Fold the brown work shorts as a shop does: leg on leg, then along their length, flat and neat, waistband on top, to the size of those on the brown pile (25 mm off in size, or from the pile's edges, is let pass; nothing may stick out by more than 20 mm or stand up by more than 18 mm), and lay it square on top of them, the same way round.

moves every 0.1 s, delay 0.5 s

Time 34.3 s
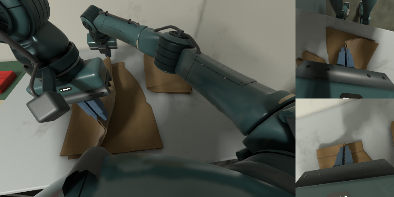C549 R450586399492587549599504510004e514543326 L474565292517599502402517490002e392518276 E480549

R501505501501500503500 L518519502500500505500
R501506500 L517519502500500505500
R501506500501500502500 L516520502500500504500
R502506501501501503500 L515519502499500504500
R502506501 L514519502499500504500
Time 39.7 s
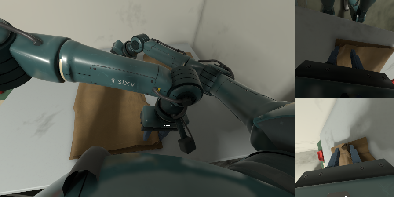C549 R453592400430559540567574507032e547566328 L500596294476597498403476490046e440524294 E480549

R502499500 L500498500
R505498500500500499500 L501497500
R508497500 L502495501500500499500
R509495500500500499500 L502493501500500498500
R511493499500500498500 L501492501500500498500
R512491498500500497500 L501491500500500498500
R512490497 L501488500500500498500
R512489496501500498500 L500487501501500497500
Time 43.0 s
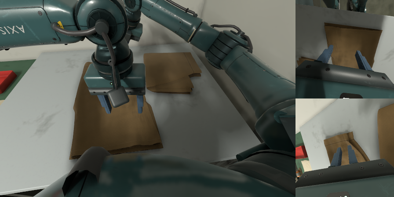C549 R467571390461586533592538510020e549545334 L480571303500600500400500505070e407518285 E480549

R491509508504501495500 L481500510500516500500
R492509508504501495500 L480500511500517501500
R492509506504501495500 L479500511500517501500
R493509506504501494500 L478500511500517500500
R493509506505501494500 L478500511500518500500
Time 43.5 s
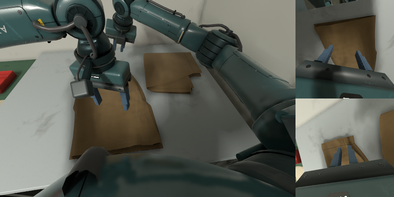C549 R463575394470587539595529511020e541544333 L471571308500600500405500530070e400521282 E480549

R494509505505501494500 L478500511500518500500
R495509504504501495500 L478500511500518500500
R495508504504501495500 L478500511500518500500
R496508504503500496500 L478500511500518500500
R496508503502500497500 L479500511500518500500
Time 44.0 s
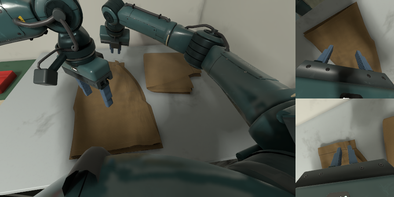C549 R459580397480587546598518511020e532544332 L460571314500600500419500559070e394524279 E480549

R497508503 L480500511500517500500
R496508502501500499500 L481500511500516500500
R498507502501500498500 L481500510500515500500
R498507502501500498500 L482500509500515501500
R498506502501500499500 L483500508500514501500
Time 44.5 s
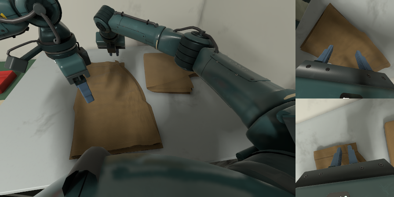C549 R457585400487585551599509510020e526544330 L448571320500600500443500582070e388527275 E480549

R498506502501500499500 L484500508500513500500
R498505501501500499500 L485500508500512500500
R498505500501500499500 L486500507500511500500
R500504500501500499500 L488500506500510500500
R500504500 L490500505500509500500
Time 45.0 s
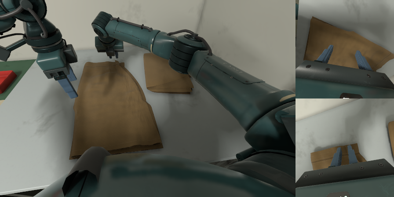C549 R456588401490585552599506510020e522546329 L439570325500600500468500595070e386528273 E480549

L493500504500506500500
L496500502
hold
hold
R500501501
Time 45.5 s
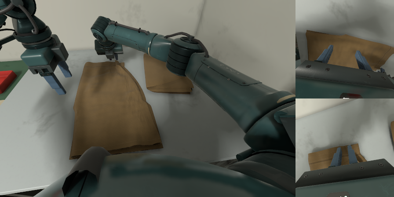C549 R455591401491584554599504510020e521547329 L432570329500600500487500599070e385529272 E480549

R500504501
R499507500
R499510500
R499512500
R500511500
R500509500
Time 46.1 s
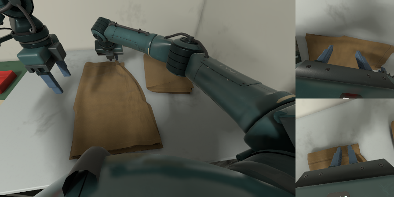C549 R455591401491584554599504510020e521547328 L431571329500600500489500599070e384529271 E480549

R500505500
hold
hold
R501502501500500499524
R503503501
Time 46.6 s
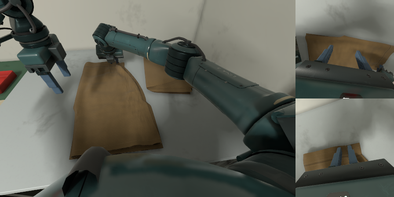C549 R455597401491584554599504510020e520550328 L431570329500600500489500599070e384529271 E480549

R504503501500500500500
R505502500e506498504
R505502500
R504502501
hold
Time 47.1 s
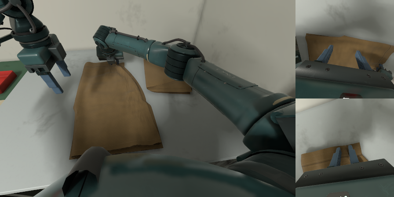C549 R455598401492584554599503510033e520550328 L431570329500600500489500599070e384529272 E480549

hold
hold
hold
hold
R501499500
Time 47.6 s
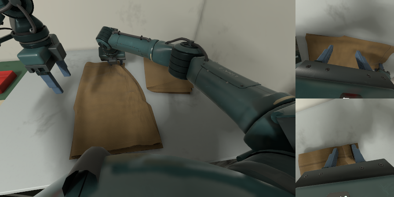C549 R457598402491584554599504510044e523550329 L431571329500600500489500599070e384529272 E480549

R502495499
R501491499
R501487499
R500487498
R501487498
R500489498
R500491499
R500495499
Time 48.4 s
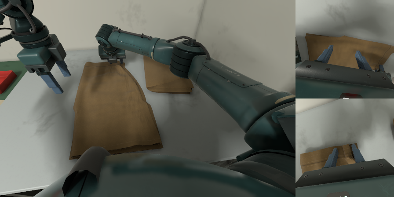C549 R457595401491584554599504510044e524548329 L431571329500600500489500599070e384529271 E480549

hold
hold
hold
R501497498499498499526 L500501501
R503493495499495499500 L500501501500500501500
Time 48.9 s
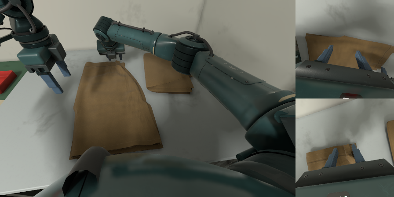C549 R457590400491584554599504510044e525546330 L431570329500600500489500599070e384529271 E480549

R504490494499493499500 L500501501
R504489493498492499500 L501500502500500502500
R504488492497491498500
R504488491497490498500 L500501502500500502500
R505487491498489498500 L500501502
R505488489497489498500 L500501502500500502500
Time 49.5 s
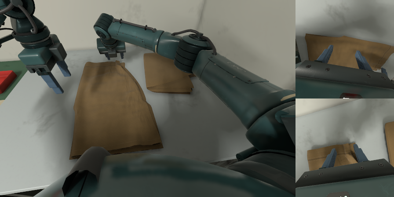C549 R459587398488585552598502518068e528545331 L431571330499600500489500599070e385529272 E480549

R506488489497489498500 L500501502500499502500
R506488488497488498500 L500502503500499502500
R507490487497487498500 L500502503499500502500
R507492486497486498500e516495502 L500501502499500502500
R507495485497485497500e514495502 L501501503500500502500e504495503
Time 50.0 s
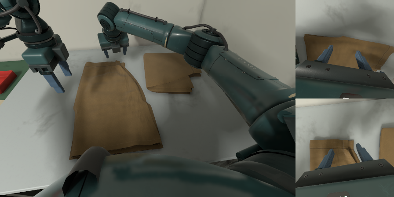C549 R461580393482588545593500537070e535543333 L431571331495600500489500599070e386528273 E480549

R507496485497484496500 L500501503500500503500
R508497484497482496500 L500501503
R508497484497482496500 L500502503500499502500
R509497484498482496500 L501502503500499502500
R508497483498481496500 L501501502500500503500
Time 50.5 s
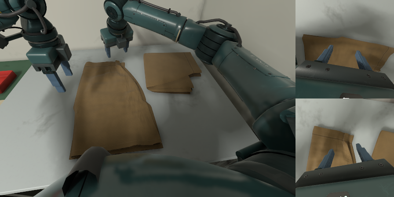C549 R464575386476590536582499557070e543540334 L431572332492600499489500599070e388527275 E480549

R508498482497481496500 L500501503500500503500
R508498482497482496500 L500501503499500502500
R509498483498483496500 L500501503499500502500
R508499483498483496500 L500501502500500503500
R508499483498483496500 L500501502500499503500
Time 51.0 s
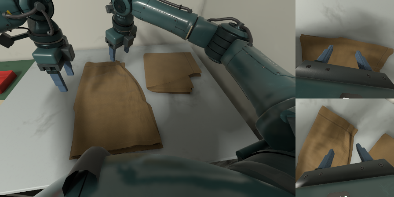C549 R468573377472593524558497581070e549540334 L431573334487599499488500599070e390526277 E480549

R508499484498484497500 L500502502e504494502
R508499484498485497500 L500501503500500502500e504491501
R507499484498486497500 L500501502500500502500e504493502
R507499485498486497500 L501501502e504497503
R507499487499487497500 L500501502500500501500e503498502
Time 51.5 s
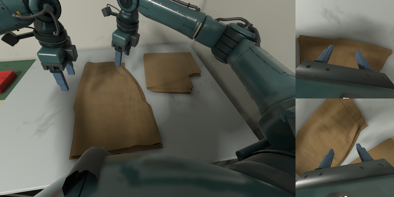C549 R473572367473596511526497597070e553540334 L431573335483598498487500599070e393526278 E480549

R506500487499488497500 L500501502500500502500
R505499488499489497500
R505500489498491498500 L500501501500500501500
R505500491499492498500 L500501502499500501500
R503500495
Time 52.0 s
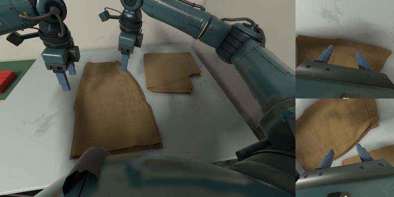C549 R476572360476597502503498600070e556540333 L431574336480598497487500599070e395523279 E480549

R501500498 L500500500
hold
hold
hold
R500501500e501497500
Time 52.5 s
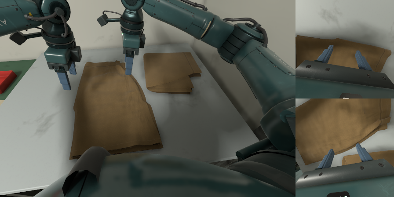C549 R479572355479598498487500599070e557540333 L431574337478597497487501599070e396523280 E480549

Re501494500 L500501500e499498500
Re502494500 Le499496500
R500501500500499500500e502494500 Le499494501
Re502493499 L500501500e499492501
Re502491499 Le499491501
Re502490499 Le499490501
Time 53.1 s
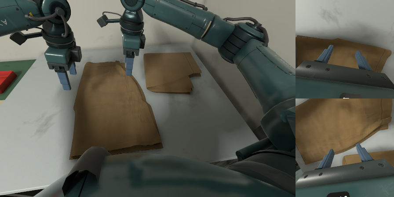C549 R479573354480598498487500599070e557540333 L431575337478597497487500599070e396523280 E480549

Re502489499 Le499490501
Re502489499 Le499489501
Re502490499 Le500490501
R500500500e502490499 Le500491501
R500499500e501491499 L500500500e500491501
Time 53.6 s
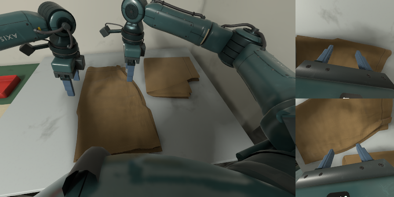C549 R479581354480598497486500599070e558544333 L431584337478597496487501599070e395527281 E480549

R500499500e501491498 L500499500e500491501
Re501492499 Le500493501
Re501494499 Le500495501
L500500500
hold
